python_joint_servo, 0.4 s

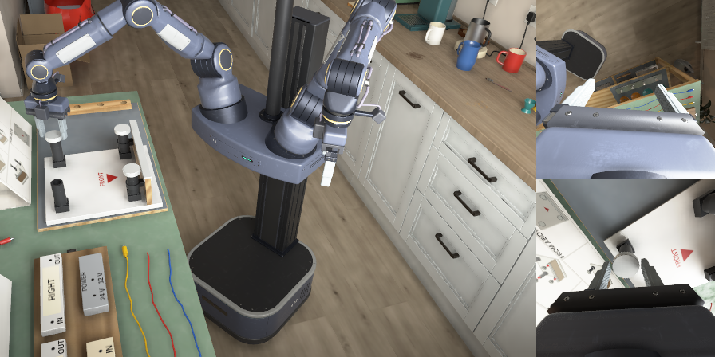R joints -6 48 -44 72 15 61 117, 547 -396 983, 0 0 -100, -53 85 0, 55. L joints 20 0 0 89 -19 84 101, 355 416 1196, 0 0 -100, 87 50 0, 110. Torso joints 583. Base. Camera 1200 806 1879, -65 -42 -63, -60 79 9
right.servo_j([-0.100, 0.833, -0.766, 1.250, 0.256, 1.069, 2.050])
right.gripper.move(0.055)
left.servo_j([0.349, -0.004, 0.006, 1.560, -0.326, 1.468, 1.763])
left.gripper.move(0.110)
torso.move(0.583)
base.move(0.000, 0.000, 0.000)

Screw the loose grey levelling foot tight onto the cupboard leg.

right.servo_j([0.005, 0.775, -0.553, 1.246, 0.065, 1.059, 1.239])
